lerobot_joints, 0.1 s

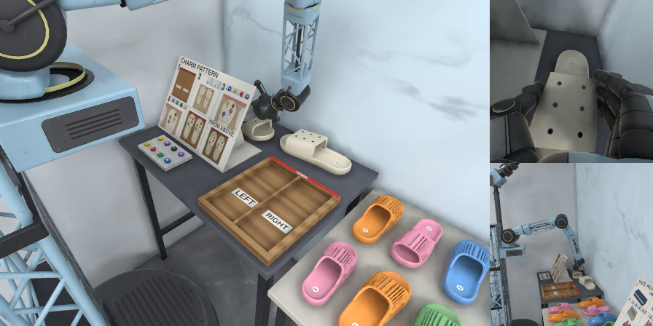R joints 15 72 16 94 65 43 -73, 724 189 843, 5 80 -59, 99 1 11, 92, tips 0 -61 176, 30 47 178, 0 55 178, -30 54 178. Torso joints 670. Camera -1 -584 1399, 53 59 -61, 75 -67 1
{"j1.pos": 15.5, "j2.pos": 71.9, "j3.pos": 16.1, "j4.pos": 94.1, "j5.pos": 65.0, "j6.pos": 42.9, "j7.pos": -73.3, "grip.pos": 61, "thumb_x.pos": 0.0, "thumb_y.pos": -60.8, "thumb_z.pos": 176.0, "index_x.pos": 30.3, "index_y.pos": 46.9, "index_z.pos": 177.8, "middle_x.pos": 0.0, "middle_y.pos": 54.8, "middle_z.pos": 177.8, "ring_x.pos": -30.3, "ring_y.pos": 54.2, "ring_z.pos": 178.0, "t1.pos": 670.4}

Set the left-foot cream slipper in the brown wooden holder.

{"j1.pos": 15.4, "j2.pos": 71.2, "j3.pos": 15.8, "j4.pos": 94.4, "j5.pos": 65.0, "j6.pos": 43.3, "j7.pos": -73.0, "grip.pos": 51, "thumb_x.pos": 0.0, "thumb_y.pos": -47.2, "thumb_z.pos": 176.0, "index_x.pos": 30.3, "index_y.pos": 44.3, "index_z.pos": 177.7, "middle_x.pos": 0.0, "middle_y.pos": 44.1, "middle_z.pos": 177.8, "ring_x.pos": -30.3, "ring_y.pos": 43.0, "ring_z.pos": 177.9, "t1.pos": 670.5}
